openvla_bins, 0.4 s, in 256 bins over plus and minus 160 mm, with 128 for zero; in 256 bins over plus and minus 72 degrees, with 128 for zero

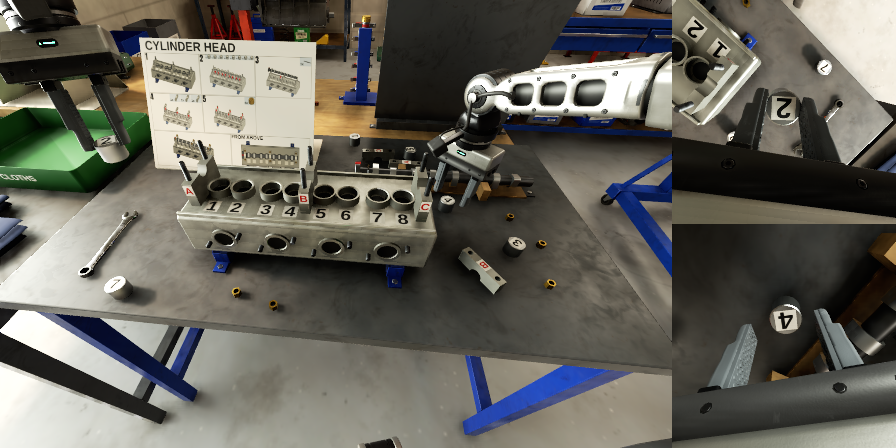R 249 -67 599, 0 70 72, -63 -56 54, 55. L -314 -116 378, 14 87 46, -91 30 -28, 30. Base. Head -9 46. Camera 432, 0 -69 -72

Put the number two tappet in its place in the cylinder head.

128 128 128 128 128 128 129 195 110 133 128 128 128 0 128 128 128 128 128
